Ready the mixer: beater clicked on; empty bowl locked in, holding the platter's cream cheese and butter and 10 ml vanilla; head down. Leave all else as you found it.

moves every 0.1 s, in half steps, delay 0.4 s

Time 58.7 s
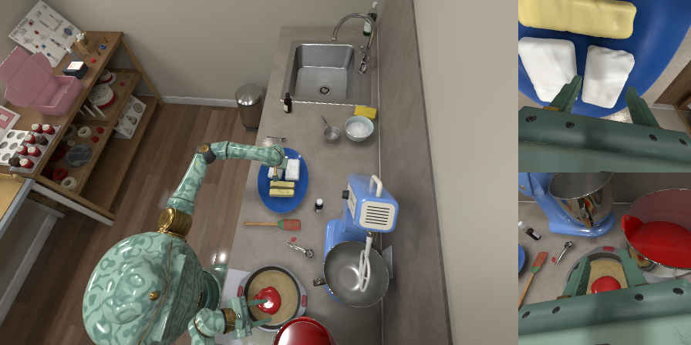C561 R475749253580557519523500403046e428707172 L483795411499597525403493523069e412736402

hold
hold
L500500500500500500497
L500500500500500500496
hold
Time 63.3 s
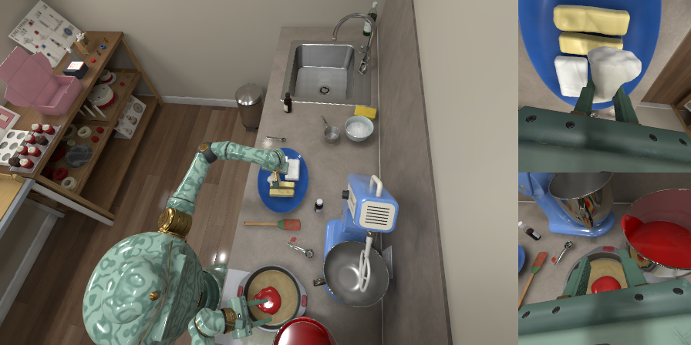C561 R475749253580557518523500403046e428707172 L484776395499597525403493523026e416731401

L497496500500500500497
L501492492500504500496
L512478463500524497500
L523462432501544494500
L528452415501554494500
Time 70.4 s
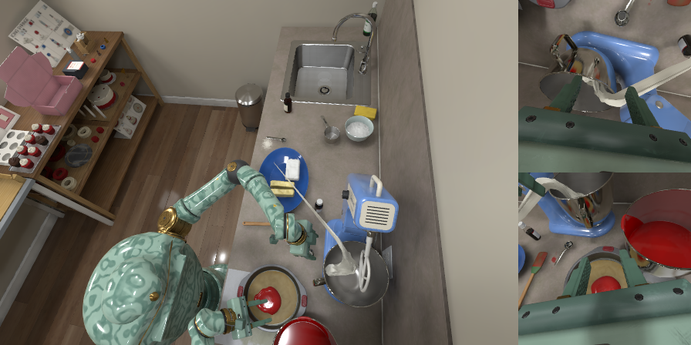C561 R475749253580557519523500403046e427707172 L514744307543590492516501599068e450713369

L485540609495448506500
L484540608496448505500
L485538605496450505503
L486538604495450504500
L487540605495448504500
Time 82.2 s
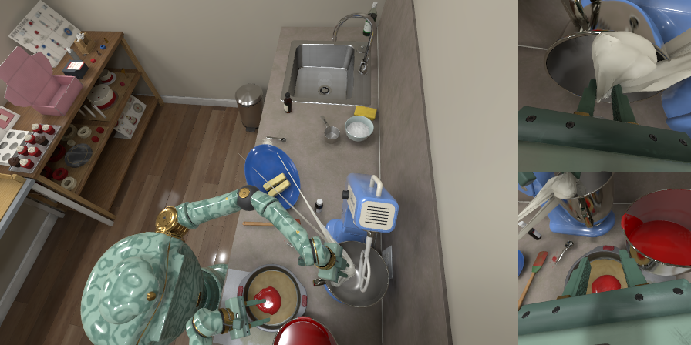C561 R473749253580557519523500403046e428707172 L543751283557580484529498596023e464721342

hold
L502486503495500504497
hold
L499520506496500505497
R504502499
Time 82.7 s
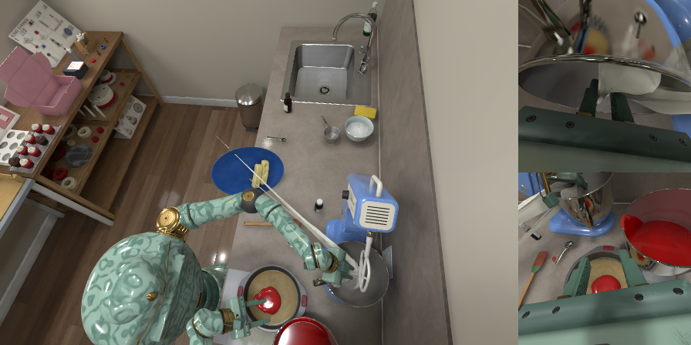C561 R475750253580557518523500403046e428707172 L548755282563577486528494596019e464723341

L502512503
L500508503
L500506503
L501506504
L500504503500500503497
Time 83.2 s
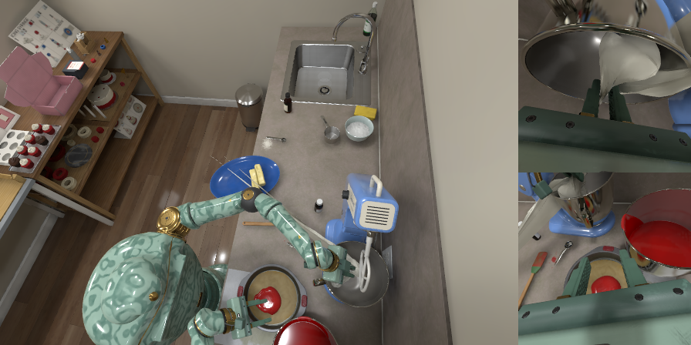C561 R474750253580557519523500403046e428707172 L548754283562577485528496596015e464723342

L500502503500500503496
L501506504498500501493
L504522505498500501494
L507536502498498501526
L506532501
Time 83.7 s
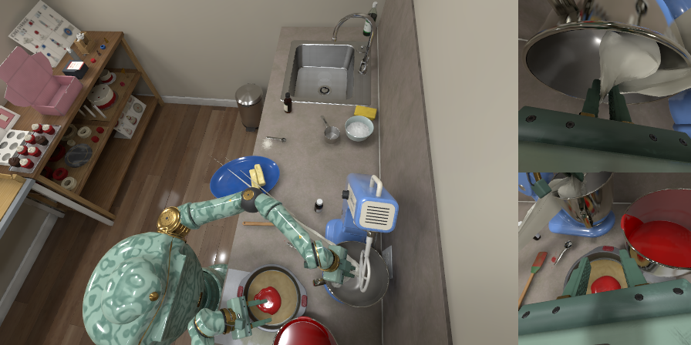C561 R474750253580557519523500403046e428707172 L547754282561578485528496596013e464723341

hold
L503514510
L503512510500500503535
hold
L507510520
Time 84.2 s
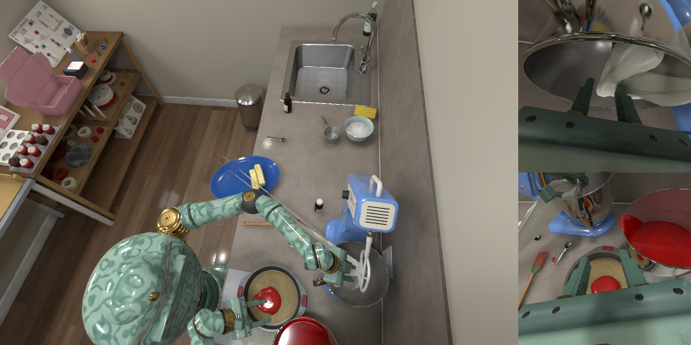C561 R474750253580557519523500403046e428707172 L548757281562577485528496596034e464725341

hold
L507510522501496502500
hold
L505504524
L489476528
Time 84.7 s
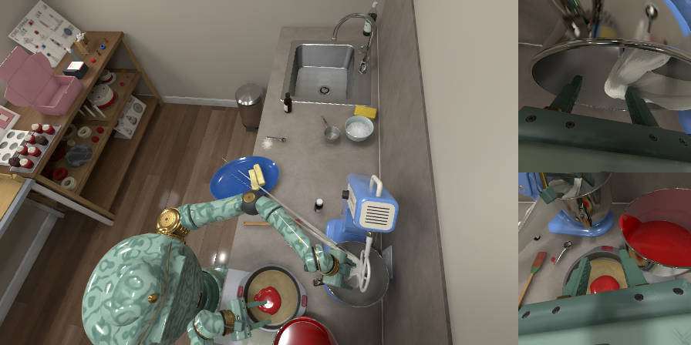C561 R474750252580557519523500403046e427707171 L547757280561577483530497595067e465725341

L470448536502496503493
L446442544502498509500e479458549
L424452548503498513491
L412468552504498515500
L410480551503500518491
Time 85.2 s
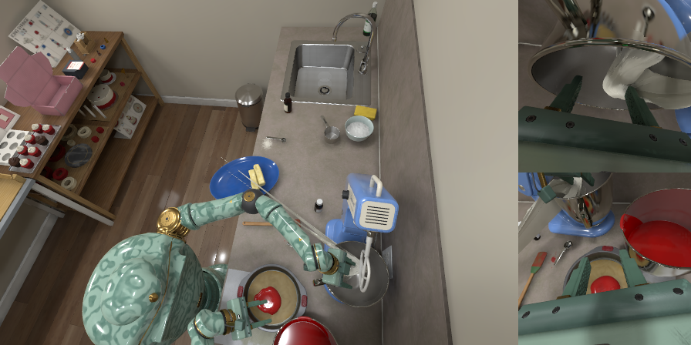C561 R475750253580557519523500403046e428707172 L546755282561578484529497596065e463723344

L412484552505500519500
L410484551503500520491
L408484550503500520500
L415486547503500518500
L449492532503500513500
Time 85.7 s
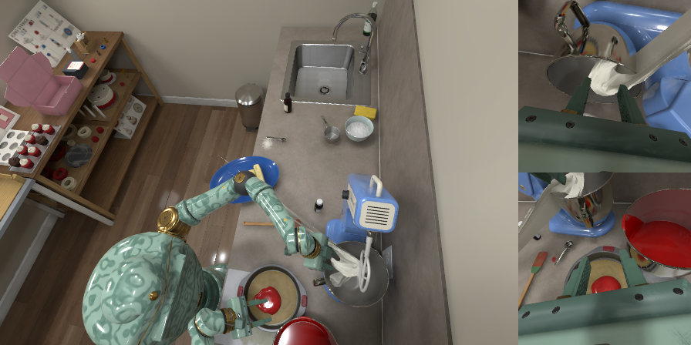C561 R475750253580557519523500403046e428707172 L526745294551584485529499596042e456715360

hold
hold
L498500501
hold
hold
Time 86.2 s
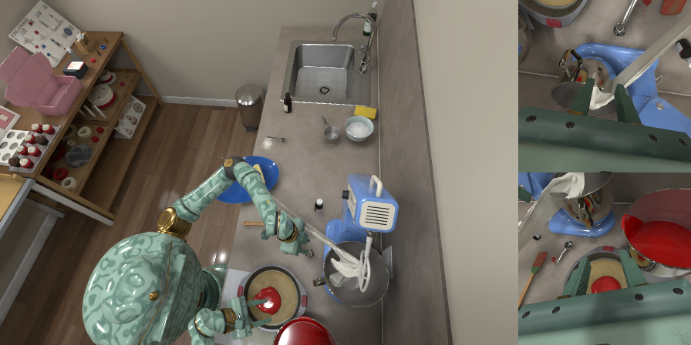C561 R474750253580557519523500403046e428707172 L508742303540591487530501595033e450712369

L497498502
hold
L497500502
hold
hold
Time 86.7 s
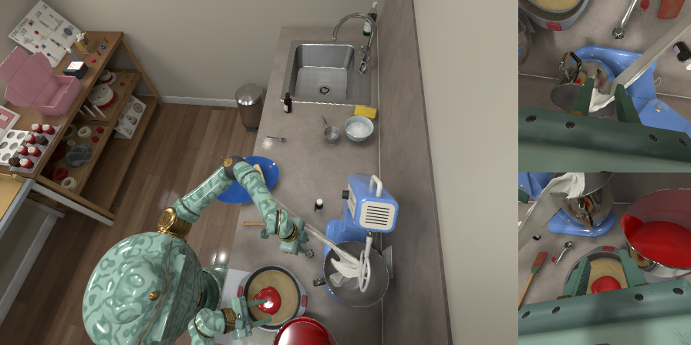C561 R475750253580557519523500403046e428707172 L508742304539591487530501596033e450712370

hold
R498494501 L497494500
R497482500e497492500 L497482500e494482499
R497466500e494482499 L496466501e493468498
R496454501e492470499 L494452499500500497500e492458496
R496446501e489464498 L496444501e492456493
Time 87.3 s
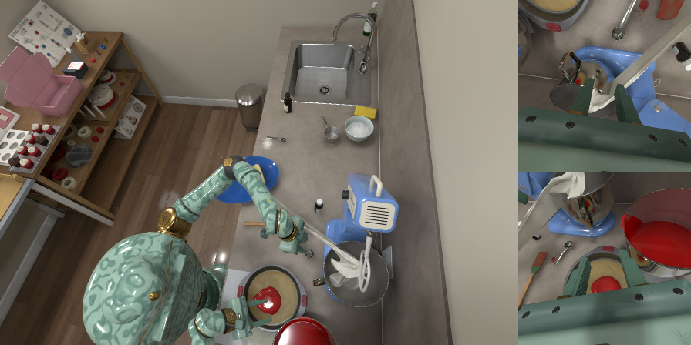C561 R475749253580557519523500403046e428707172 L508742304539591487530501596033e449712370

R497454500e492470499 L498454501e495462494
R502458499e492470499 L500458500e495462494
R502458499e492468499 L500458497e495460494
R498456501e493466500 L499458498e494460495
R497458500e493468500 L498460501e495462496
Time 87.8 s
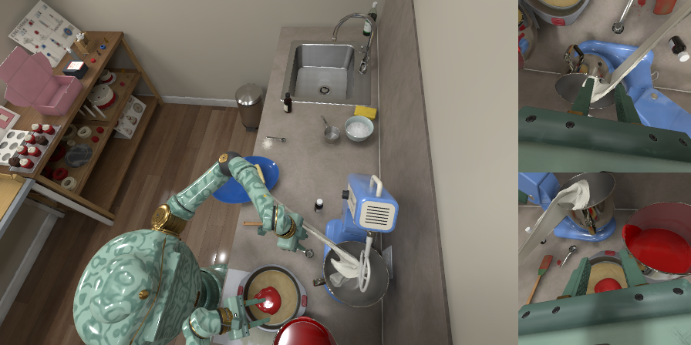C561 R474738253580557519523500403046e425700171 L507730304540591487529500596033e447702369

R500458500e493468500 L498458501e495460496
R502458499e494468499 L500456500e496458495
R500456500e494468499 L500456500e495458494
R498462501e496474501 L500462500e496464495
R500468500e497480500 L500470500e499470496
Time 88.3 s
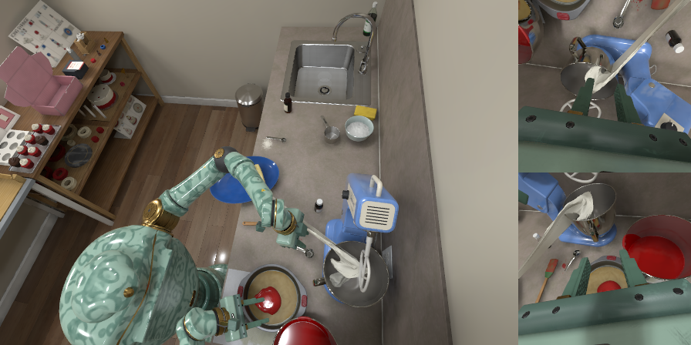C561 R474727253580557518523500403046e423691171 L507719304540591487530500596033e446691368

R502476499e499484498 L502476499e500472497
R500486500e502496499 L502486499498500501500
hold
L498502501501500502500
hold
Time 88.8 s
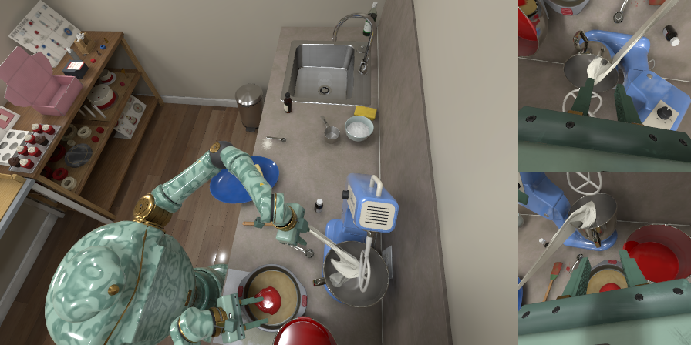C561 R475717253580557518523500403046e422684171 L508710304540591487529500596033e445682367

hold
L477520520504518509500
L457544543510536520497
L447556556512544526500
L447556556513546527500
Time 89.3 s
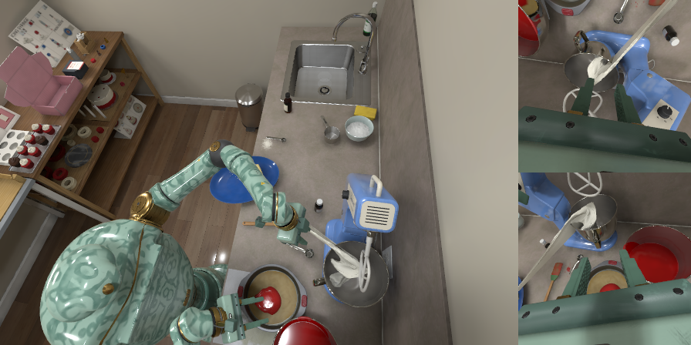C561 R475717253580557518523500403046e422685171 L508710304539591487529501596033e445681366

L446556554515546529500
L447556553515546529500
L446556554513546527500
L447554556513546527500
R500498500 L448554557513544527500
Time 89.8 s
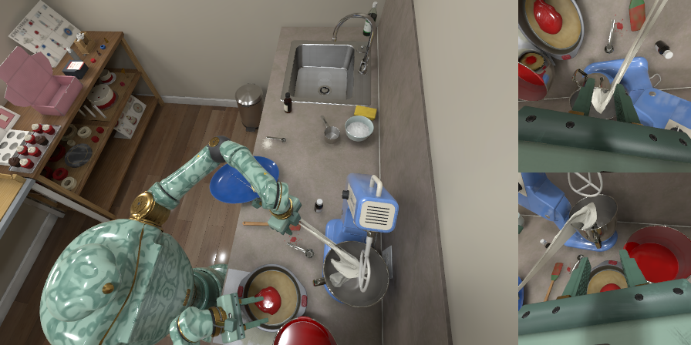C561 R475717253580557519523500403046e422685171 L495723317514598487562501578030e441688376

L448554557513544527497
L448554557513546527500
L449552559513546527500
L449550559513544527500
L451550558515544526500
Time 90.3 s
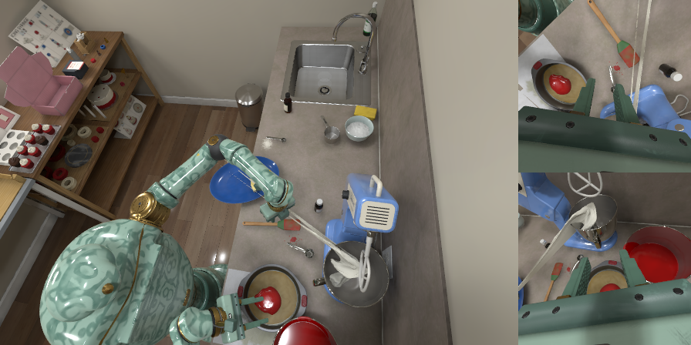C561 R475717253580557519523500403046e422685171 L482738332487599499587512547030e438694381

L454548555514544525500
L458546550513542523500e493502508
L460544543513538523497e498492501
L461540538513538523500e502492499
L461540532513540523500e507498492
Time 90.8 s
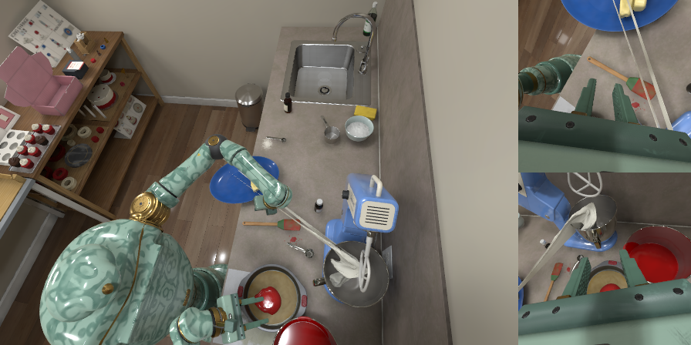C561 R475717253580557519523500403046e422685171 L469752347468592521595531511027e435699385

L462542526513542523500
L463544521512542526500e516512485
L461548518513544527500e518518484
L463546511513546527500e521522479
L464544505512548526500
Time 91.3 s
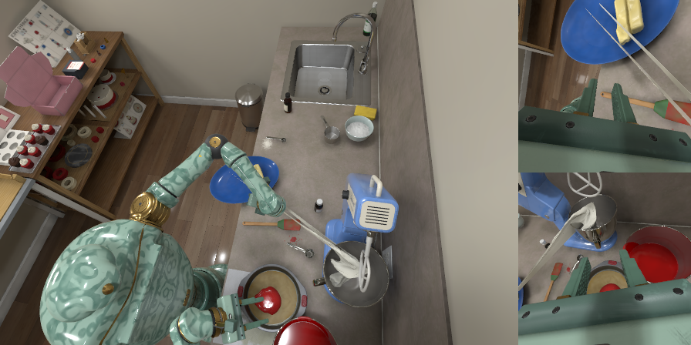C561 R475717253580557518523500403046e422684171 L459763356461581544584551482024e435698385

L464544500512546526500
L469542499514542525500
L470542497513542523500
L472542496511542524500
L471540495511540524500
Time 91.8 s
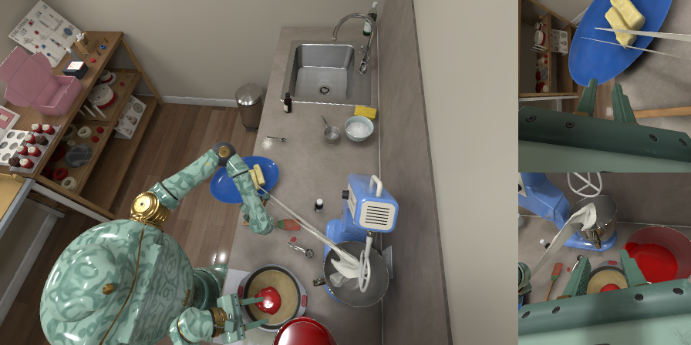C561 R475717253580557518523500403046e422685171 L449776359467565569556572459024e441705378

L472538496511538522500e521532459
L482524496505524514500e514518472
hold
hold
hold
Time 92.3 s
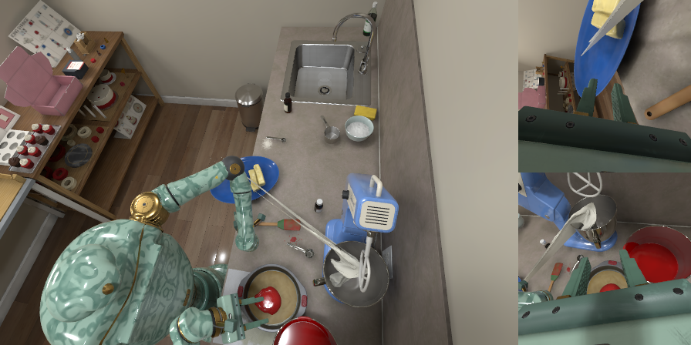C561 R475717253580557518523500403046e422685171 L442787358483550585522586454024e447714368

hold
hold
L502500499
hold
hold
hold
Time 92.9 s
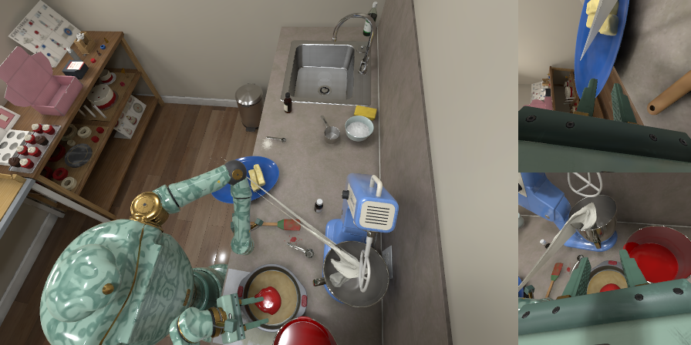C561 R475717253580557519523500403046e422685171 L441788358485549586518587453024e448715366

L488516497504518509500
L479530496509532518500
L482524496508524514500
hold
hold
R498500501 L500500500500500500500
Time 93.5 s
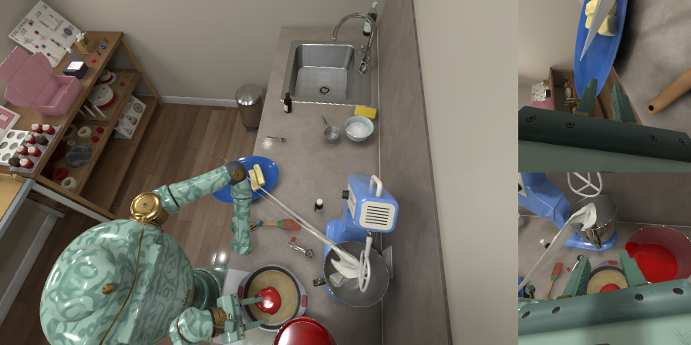C561 R475717253580557518523500403046e422685171 L440791358490547588510588454024e449719363

L500500500
L498500504
L495506519
L490514536
L489518541498502501500
